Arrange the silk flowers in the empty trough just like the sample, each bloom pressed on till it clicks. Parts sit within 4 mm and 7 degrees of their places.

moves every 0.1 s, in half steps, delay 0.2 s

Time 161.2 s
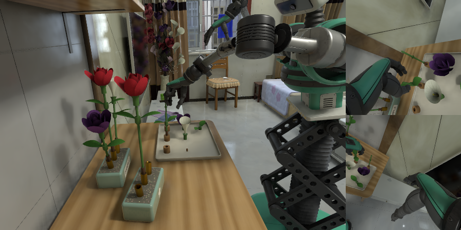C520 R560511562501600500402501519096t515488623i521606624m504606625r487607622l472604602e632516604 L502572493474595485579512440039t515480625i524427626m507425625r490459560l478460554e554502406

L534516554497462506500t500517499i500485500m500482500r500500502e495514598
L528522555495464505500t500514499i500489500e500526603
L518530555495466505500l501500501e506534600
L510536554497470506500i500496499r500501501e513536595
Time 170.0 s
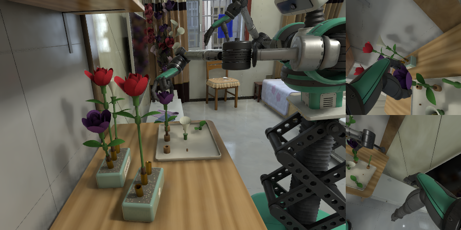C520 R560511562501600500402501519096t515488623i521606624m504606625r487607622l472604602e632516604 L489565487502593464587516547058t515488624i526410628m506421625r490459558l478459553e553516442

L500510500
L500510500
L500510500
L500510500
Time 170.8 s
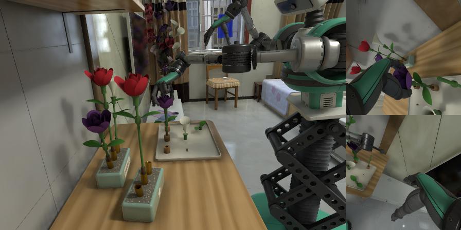C520 R560511562501600500402501519096t515488623i521606624m504606625r487607622l472604602e632516604 L489569487502594465587516547058t515488624i526410628m506421625r490459558l478459553e554518442

L500510500e500498502
L500498498
hold
hold
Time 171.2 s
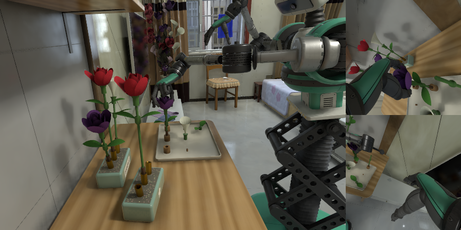C520 R561511562501600500402501519096t515488623i521606624m504606625r487607622l472604602e632516604 L489570487501594465587516547057t515488624i526409628m506422625r490459558l478459553e554519442

hold
hold
hold
hold
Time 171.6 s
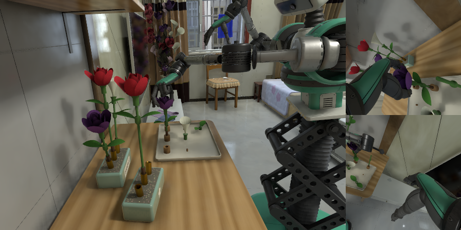C520 R560511562501600500402501519096t515488623i521606624m504606625r487607622l472604602e632516604 L489570487502594465587516547057t515488624i526410628m506422625r490459558l478459553e553518442

L500502500
L500506500
L500510500
L500514500
L500518498
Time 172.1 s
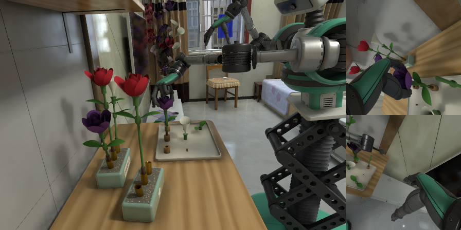C520 R560511562501600500402501519096t515488623i521606624m504606625r487607622l472604602e632516604 L489570487501594465587516547057t515488624i526410628m506422625r490459558l478459553e554518442

L500520498
L500518498
L500522498
L500526500
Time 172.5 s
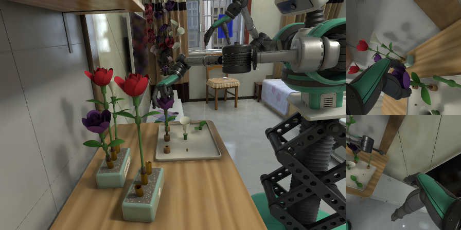C520 R561511562501600500402501519096t515488623i521606624m504606625r487607622l472604602e632516604 L489571487501594465587517547054t515486624i527410628m506424625r490459557l478459553e554519442

L498530500
L496502499
L498502498
hold
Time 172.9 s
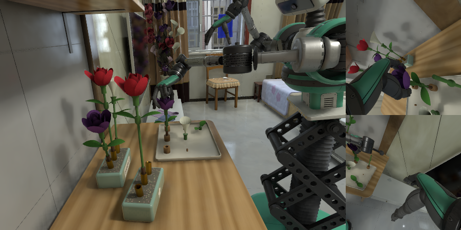C520 R561511562500600500402500519096t515488623i521606624m504606625r487607622l472604602e632516604 L489572487501593464587517547054t515486624i527410628m506424625r490459557l478459553e554520443

hold
hold
hold
hold
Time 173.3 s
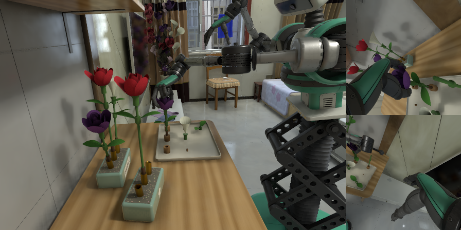C520 R560511562501600500402501519096t515488623i521606624m504606625r487607622l472604602e632516604 L489572487502594465587516547054t515486624i527410628m506424625r490459557l478459553e554519442

L500482500
L502458498
L502444488
L506444475
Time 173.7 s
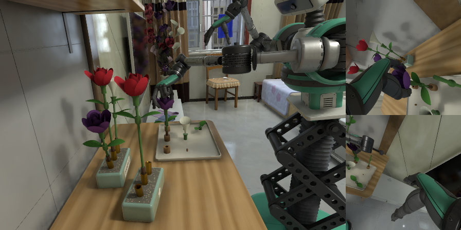C520 R560511562501600500402501519096t515488623i521606624m504606625r487607622l472604602e632516604 L489571487502594465587516547054t515486624i527410628m506424625r490459558l478459553e554519442

L509448445
L511454417500504500500e490470399
L514460397502508500500
L518466387504512499500
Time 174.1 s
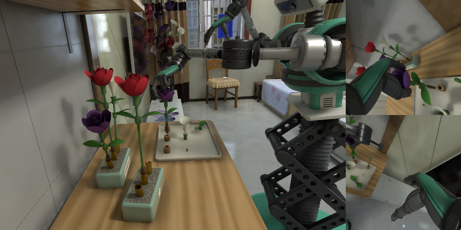C520 R560511563501600500402501519096t515488623i521606624m504606625r487607622l472604602e632516604 L490559481501594465587517547054t515486624i527410628m506424625r490459558l478459553e552514434

L522472386506516499500
L524474386506520501500
L526476387506524501500e553492358
L526476387508524501500e568494363
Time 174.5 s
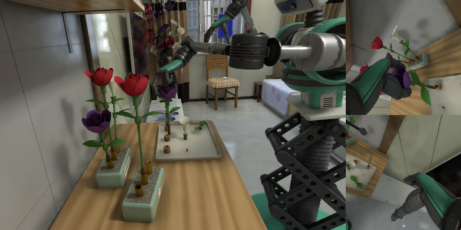C520 R560511562501600500402501519096t515488623i521606624m504606625r487607622l472604602e632516604 L493552459498595467591516539054t515486624i527410628m506424625r490459558l478459553e553510406

L528478387508524499500e581500373
L528478387508524499500e593506383
L528480387508524501500e606508393
L530482385508522501500
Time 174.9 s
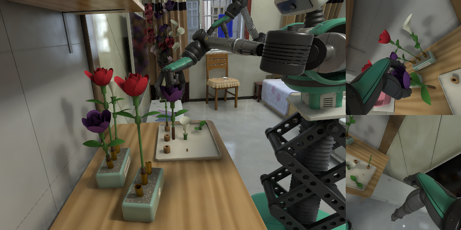C520 R560511562501600500402501519096t515488623i521606624m504606625r487607622l472604602e632516604 L498547436491596474596515524054t515486624i527410628m506424625r490459558l478459553e566509378

L528482385508522501500
L524482384508524501500
L516482383508524501500
L509484382508524501500
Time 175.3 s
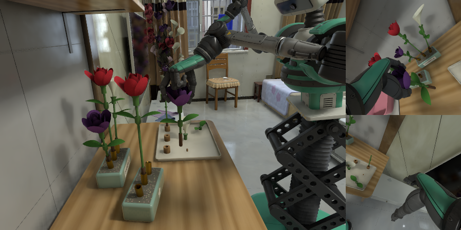C520 R560511562501600500402501519096t515488623i521606624m504606625r487607622l472604602e632516604 L504543412486597481598516508054t515486624i527410628m506424625r490459558l478459553e590512358

L494488384508524501500
L479490389508524503500
L453494399508524503500
L431498412506522501500
